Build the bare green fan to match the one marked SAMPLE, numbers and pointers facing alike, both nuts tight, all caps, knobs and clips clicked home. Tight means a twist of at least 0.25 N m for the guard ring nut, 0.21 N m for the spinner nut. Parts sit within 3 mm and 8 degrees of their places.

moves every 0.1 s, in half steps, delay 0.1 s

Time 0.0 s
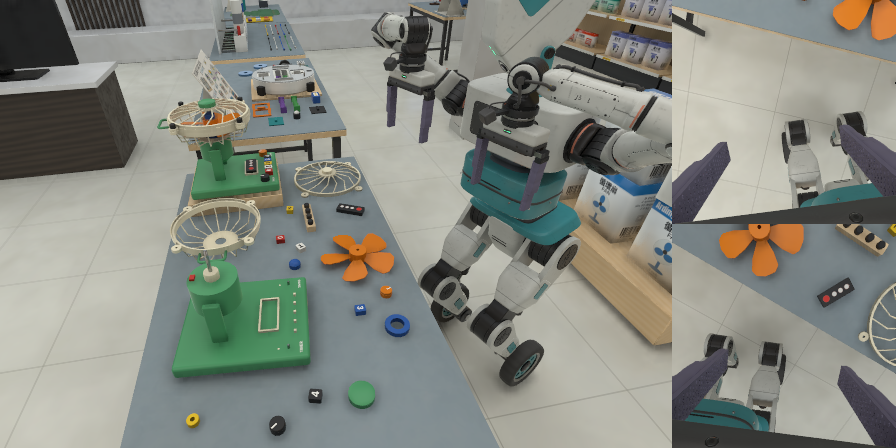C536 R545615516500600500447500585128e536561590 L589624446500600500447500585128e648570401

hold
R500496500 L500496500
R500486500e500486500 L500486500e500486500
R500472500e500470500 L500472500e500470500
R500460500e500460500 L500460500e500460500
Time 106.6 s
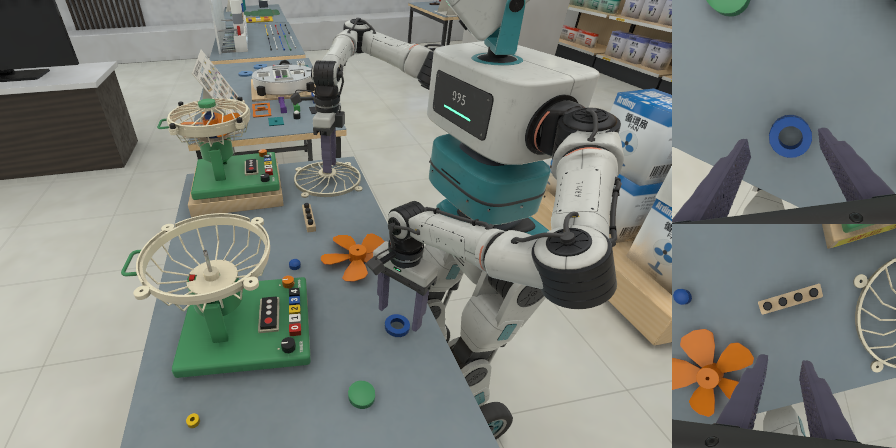C536 R489638510500600500524500597038e512563581 L529677403501600500426500567080e569587344

hold
hold
L499520498
L499538498e493514508
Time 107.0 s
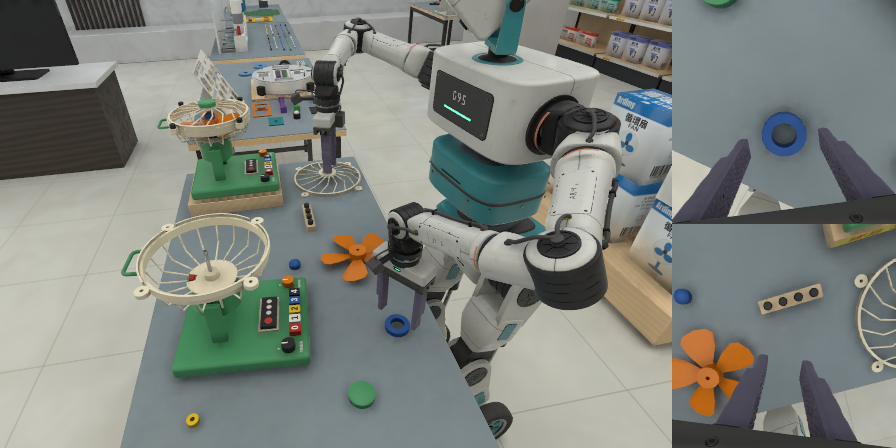C536 R489638510500600500524500597038e512563581 L529678403500600500426500567080e569587344

L500540500e492510506
L500528500e496512505
L500516500
hold
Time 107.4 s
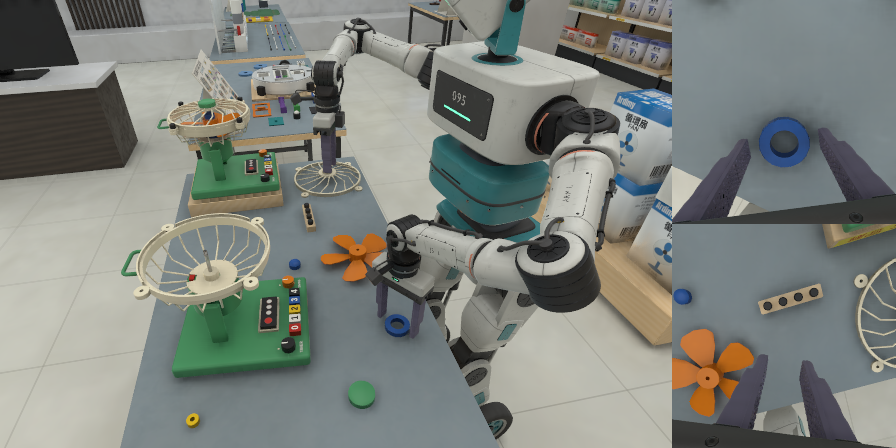C536 R489638510500600500524500597038e512563581 L529686403500600500426500567080e568591345

L500500500
L500498500500500500460
L500500500500500500460
L500500500500500500460
hold
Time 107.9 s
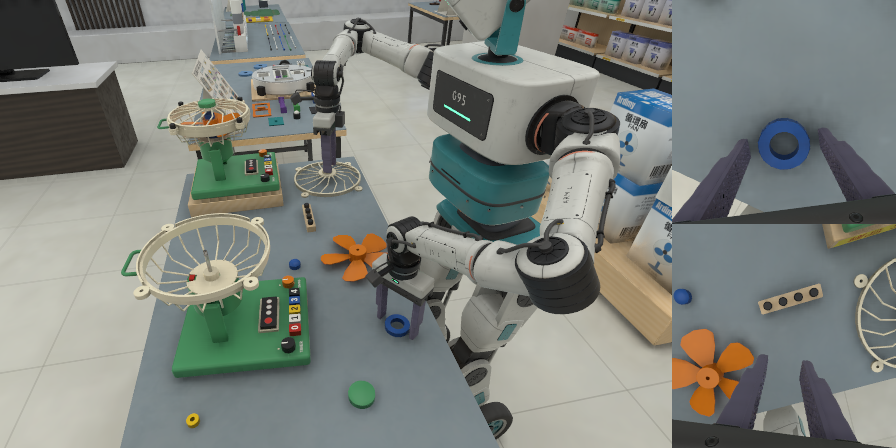C536 R489638510500600500524500597038e512563581 L529686403500600500426500567074e568591345

L500500500500502500460
L500500500500500500490
L500500500500500500490
L500500500500500500490
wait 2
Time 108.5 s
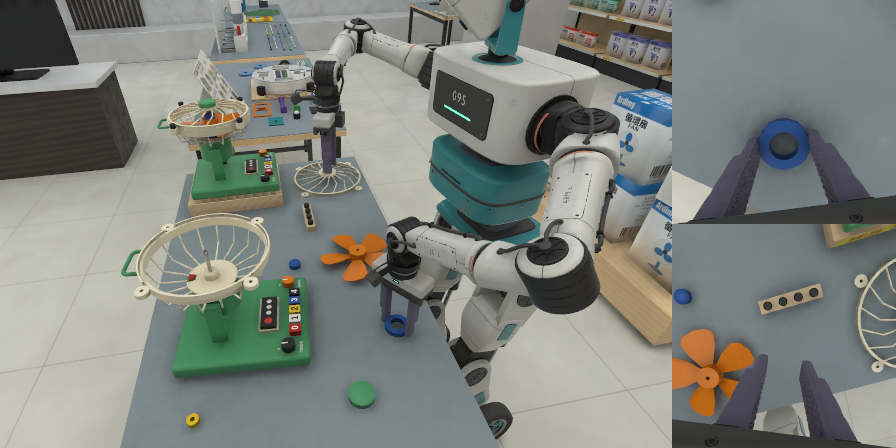C536 R489638510500600500524500597038e512563581 L529686403500600500426500568056e568591345

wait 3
L500476500
L500452500
L500440500
L500442500
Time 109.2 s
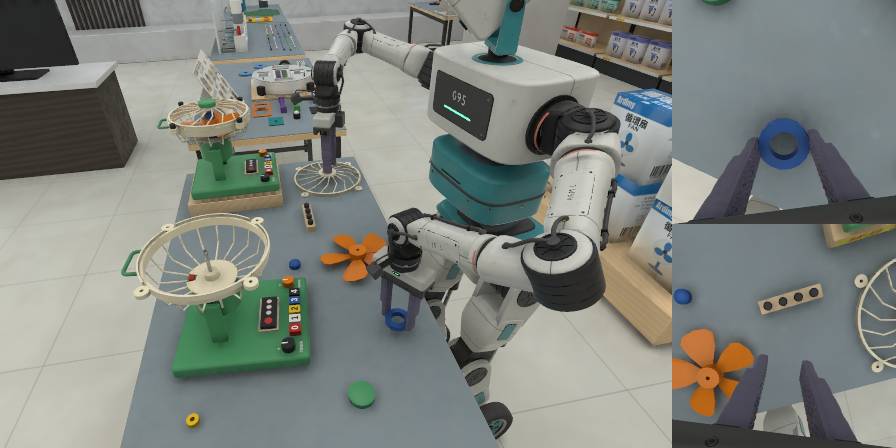C536 R489638510500600500524500597038e512563581 L529677403500600501426499568056e569587344

L500464500
L500488500
hold
hold
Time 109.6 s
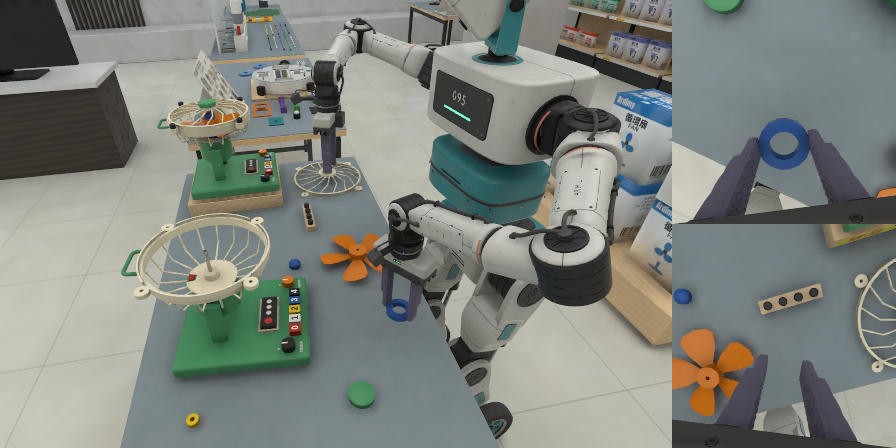C536 R489638510500600500524500597038e512563581 L529673403500600500426500568056e569585343

B500500499
B500500493
B500500483
B500500470
B500500459
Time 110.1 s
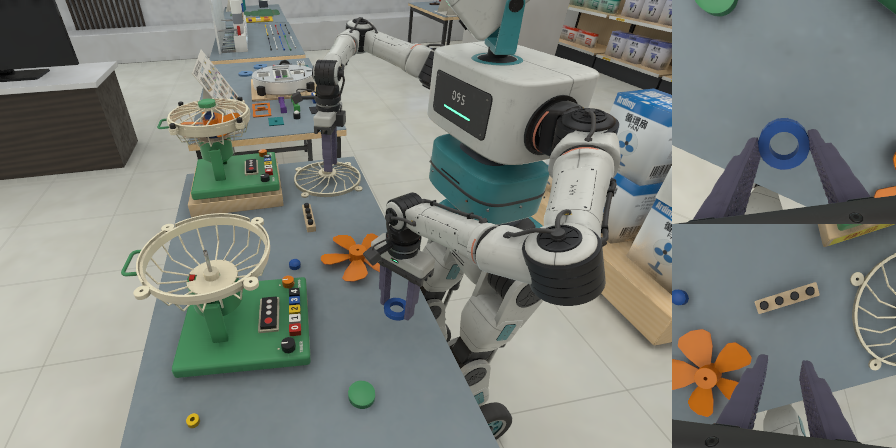C536 R491638514500600500528500596038e517563585 L526673406500600500429500570056e563585345

R501500502 B500500448
R501500502 L498500501 B500500440
B500500433
R501500502 B500500428
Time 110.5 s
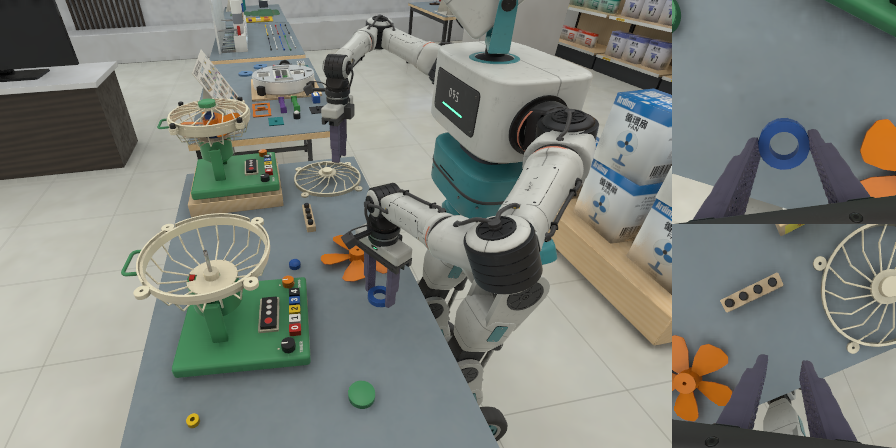C536 R499638531500600500543500590038e539563598 L516673419500600500441500581056e540585353

R501500502 B500500425
B500500425
B500500427
B500500430
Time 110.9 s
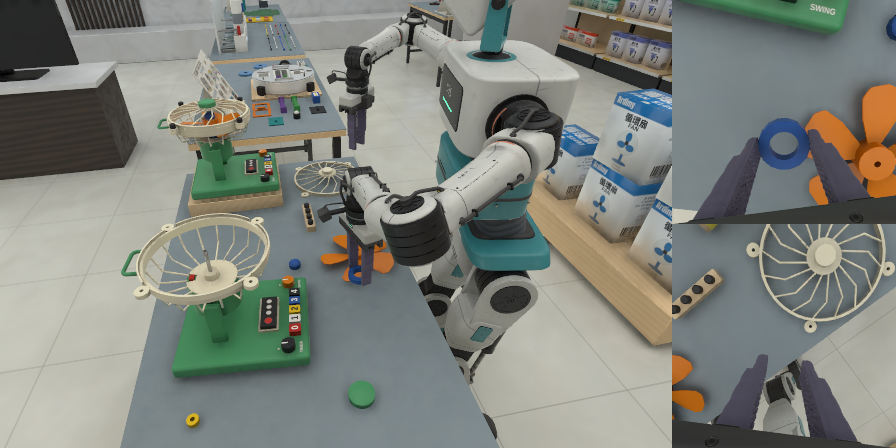C536 R513638549500600500560500580038e562563606 L507673436500600500459500591056e521585364

B500500436
B500500443
B500500453
R499500498 B500500463
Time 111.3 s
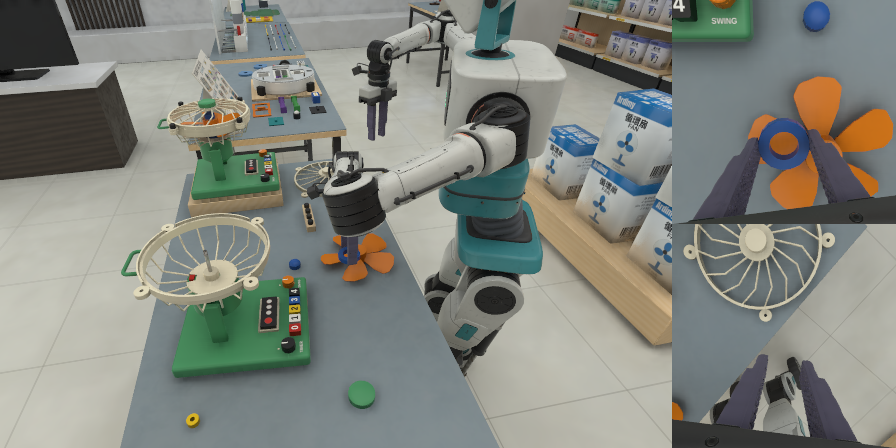C536 R532638565500600500576500565038e594563610 L501673456500600500480500598056e498585385

B500500475
L500500497 B500500488
R497500500
hold
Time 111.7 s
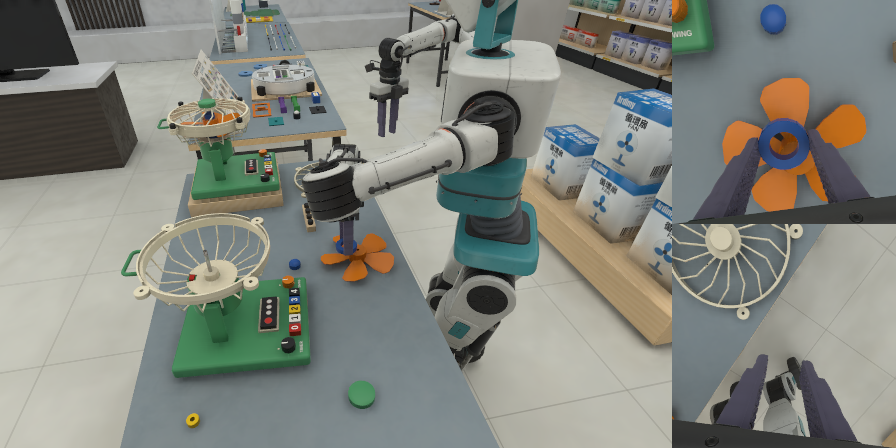C536 R537638569500600500580500560038e600563610 L500673462500600500486500599056e494585389

hold
hold
L499494498500498500500
L486470488500488500500
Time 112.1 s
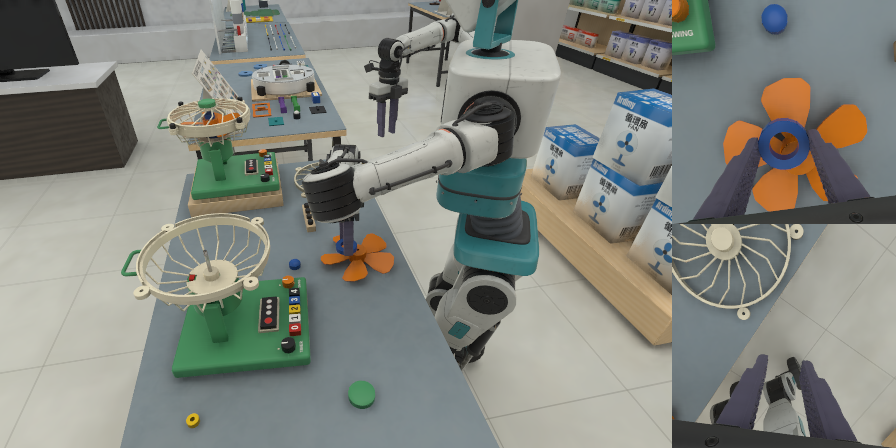C536 R537638569500600500580500560038e600563610 L500673461500600500486500599056e494585389

L470442475500474500500
L453416463500454500500
L443402455500440500500
L439396450499434498500
